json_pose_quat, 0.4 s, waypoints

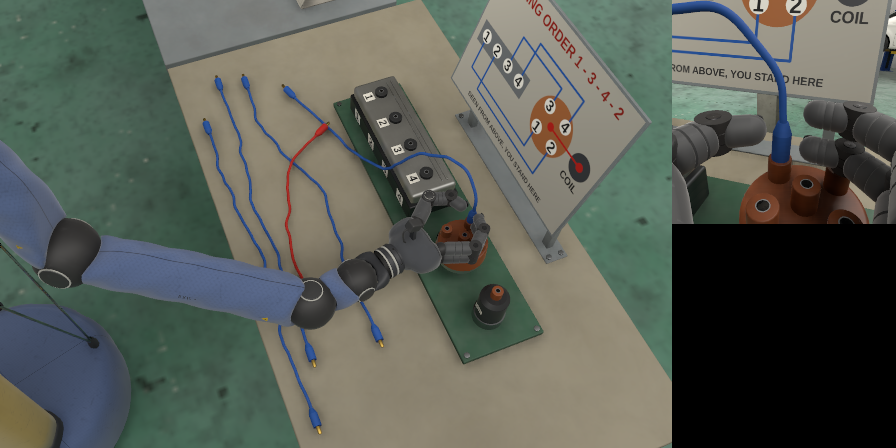R 122 -1147 144, 56 -83 1, -83 -56 0, 26, tips 0 -25 159, 15 23 160, -15 23 160. Base. Camera -581 -921 1251, 52 2 -85, 3 -100 -1
{"arm": {"position": [0.122, -1.147, 0.144], "rotation": [0.332, 0.623, -0.331, 0.627], "gripper": 0.026, "thumb": [0.000, -0.025, 0.159], "index": [0.015, 0.023, 0.160], "middle": [-0.015, 0.023, 0.160]}, "base": [0.000, 0.000, 0.000]}

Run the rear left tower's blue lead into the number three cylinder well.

{"arm": {"position": [0.039, -1.013, 0.172], "rotation": [0.338, 0.621, -0.431, 0.561], "index": [0.015, 0.024, 0.159]}}
